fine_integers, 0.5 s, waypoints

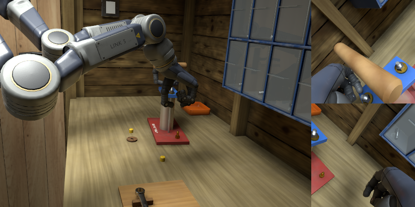R 619 -94 153, -3 3 -100, 97 25 -3, 10, tips 17 29 107, 17 65 108, 6 43 74, -10 40 66, -21 39 59. L 642 164 159, 0 0 -100, -99 17 0, 11, tips 18 -29 106, 18 -65 107, 6 -43 74, -10 -40 66, -21 -39 59. Base. Camera 429 -817 377, 17 95 -27, 99 -16 5
61868,-9445,15338,-18952,-24510,-22,998,1726,2913,10666,1737,6513,10826,640,4308,7378,-976,4008,6623,-2143,3881,5943,64155,16351,15928,20205,-24021,-21,1061,1770,-2853,10648,1790,-6512,10739,640,-4316,7434,-982,-3981,6602,-2132,-3925,5943,0,0,0

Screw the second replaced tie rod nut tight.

61878,-9446,15330,-18950,-24510,-22,973,1726,2893,10669,1705,6514,10816,636,4329,7344,-978,4012,6624,-2125,3879,5953,64063,15944,15861,25265,-18624,-30,1071,1813,-2842,10636,1786,-6515,10732,640,-4320,7391,-983,-3984,6567,-2108,-3914,5928,3,0,0
